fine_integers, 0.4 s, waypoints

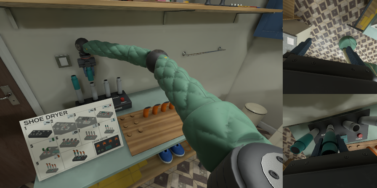R 1033 -223 298, 10 -2 -99, -17 -99 0, 40. L 528 694 539, 0 0 -100, 0 -100 0, 110. Base. Head -35 33. Camera 135 -47 668, 68 -49 -54, -58 -81 1
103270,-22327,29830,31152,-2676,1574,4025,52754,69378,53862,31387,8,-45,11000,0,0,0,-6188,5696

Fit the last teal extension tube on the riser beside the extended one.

103498,-22187,27159,31193,-2679,1441,2924,52737,69337,53889,31399,8,-44,11000,3,0,-1,-6177,5697
